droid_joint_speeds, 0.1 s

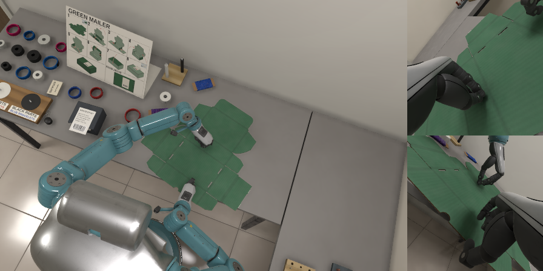R joints 34 31 -75 133 -13 -90 68, 370 -59 11, 20 4 -98, 96 18 20, 28, tips 16 17 107, 16 77 108, 6 43 75. L joints 67 7 -52 52 75 -71 -57, 581 17 22, 0 1 -100, -8 100 1, 0, tips 13 -44 123, 21 -47 124, 3 -46 123. Torso joints 272. Base. Camera 146 -209 1381, 32 17 -93, 58 -81 5

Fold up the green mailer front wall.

[-0.12, 0.15, -0.16, -0.05, -0.53, 0.34, 0.15, 0.70, 0.000, 0.000, 0.000, 0.000, 0.000, 0.000, 0.000, 0.000, 0.000, -0.29, 0.36, -0.04, 1.08, -0.15, -0.10, 0.65, 0.99, -0.022, 0.074, 0.061, 0.010, -0.069, 0.048, -0.007, -0.039, 0.024, 0.001, 0.000, 0.000, 0.00]
